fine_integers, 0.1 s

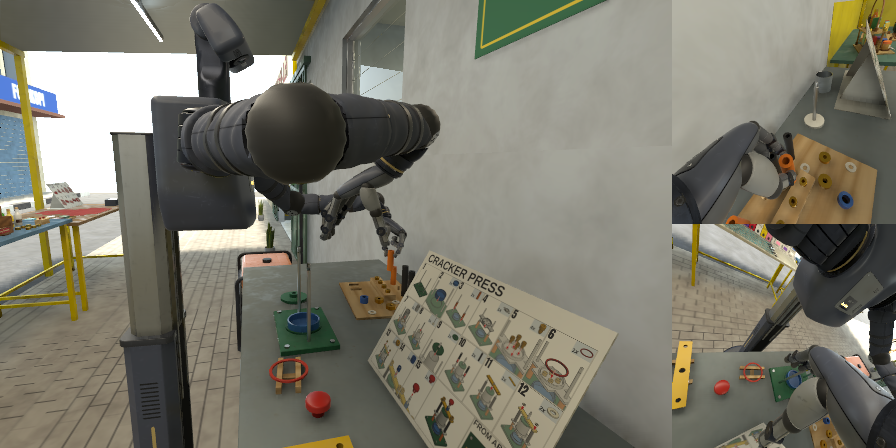R 319 -265 332, 0 0 -100, -80 60 0, 96, tips 15 -13 123, 21 106 124, 4 106 125, -13 107 122, -28 103 103. L 578 225 161, -29 -37 -88, -77 63 -1, 7, tips 15 -33 124, 16 -64 125, 6 -45 63, -10 -42 56, -22 -42 51. Base. Camera 162 -871 466, 20 97 -17, 98 -20 1
31869,-26523,33178,14021,-28113,55,9600,1478,-1257,12284,2113,10617,12405,365,10625,12507,-1283,10696,12175,-2789,10298,10302,57841,22468,16090,11490,-24286,2949,694,1535,-3268,12407,1595,-6375,12484,643,-4548,6256,-1006,-4234,5595,-2194,-4223,5069,0,0,0

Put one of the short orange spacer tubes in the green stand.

31833,-26525,33181,14025,-28116,59,9600,1482,-1258,12315,2108,10624,12407,369,10642,12505,-1277,10694,12178,-2808,10476,10283,54366,19480,18429,10472,-24623,2799,0,1630,-4342,12111,1657,-5450,12197,644,-4512,6285,-1037,-4220,5622,-2155,-4226,5051,0,0,-1
